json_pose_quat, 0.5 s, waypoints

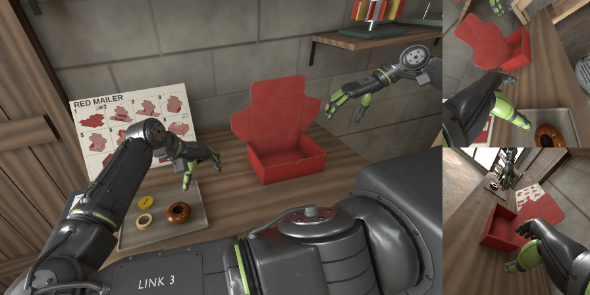R 452 -178 1021, 10 20 -97, 26 94 22, 80, tips 16 0 125, 21 95 125, 4 95 125, -12 93 122, -27 91 108. L 405 314 957, 11 -1 -99, -39 92 -5, 96, tips 15 10 124, 24 -103 125, 6 -103 125, -10 -40 66, -21 -39 59. Base. Camera -64 351 1379, 80 -17 -57, -26 -96 -8
{"right": {"position": [0.452, -0.178, 1.021], "rotation": [0.034, 0.138, 0.984, 0.108], "gripper": 0.080, "thumb": [0.016, 0.000, 0.125], "index": [0.021, 0.095, 0.125], "middle": [0.004, 0.095, 0.125], "ring": [-0.012, 0.093, 0.122], "little": [-0.027, 0.091, 0.108]}, "left": {"position": [0.405, 0.314, 0.957], "rotation": [0.051, -0.198, 0.979, -0.015], "gripper": 0.096, "thumb": [0.015, 0.010, 0.124], "index": [0.024, -0.103, 0.125], "middle": [0.006, -0.103, 0.125], "ring": [-0.010, -0.040, 0.066], "little": [-0.021, -0.039, 0.059]}, "base": [0.000, 0.000, 0.000]}

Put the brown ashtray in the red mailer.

{"right": {"position": [0.452, -0.195, 1.042], "rotation": [0.020, 0.136, 0.982, 0.131], "gripper": 0.066, "thumb": [0.015, 0.006, 0.125], "index": [0.021, 0.087, 0.125], "middle": [0.004, 0.087, 0.126], "ring": [-0.012, 0.087, 0.122], "little": [-0.028, 0.088, 0.109]}, "left": {"position": [0.377, 0.398, 0.939], "rotation": [0.045, -0.241, 0.969, 0.015], "gripper": 0.094, "thumb": [0.015, 0.008, 0.125], "index": [0.024, -0.101, 0.125], "middle": [0.006, -0.102, 0.126], "little": [-0.022, -0.039, 0.059]}}
